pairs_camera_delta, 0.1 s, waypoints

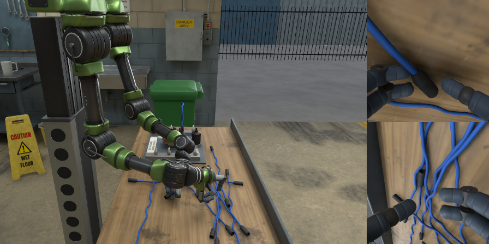R 127 284 1085, 45 64 62, -79 61 -6, 26, tips 0 -22 129, 12 21 130, -12 21 131. L -56 326 1203, -36 90 25, 26 35 -90, 32, tips 0 24 130, 12 -28 131, -12 -23 131. Base. Camera 750, 1 -93 -36

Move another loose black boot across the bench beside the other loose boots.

R: position x=+0 y=+0 z=+1 grip=+1 thumb thumb_x=+0 thumb_y=+1 thumb_z=-1 index index_x=+0 index_y=+0 index_z=+0 middle middle_x=+0 middle_y=+0 middle_z=+0 | L: position x=+9 y=-16 z=-7 rotation rx=-0.1 ry=+0.1 rz=-0.2 grip=-1 thumb thumb_x=+0 thumb_y=+1 thumb_z=+0 index index_x=+0 index_y=+1 index_z=+0 middle middle_x=+0 middle_y=+0 middle_z=+0 | base forward=+0 left=-1 turn_left=+0.0
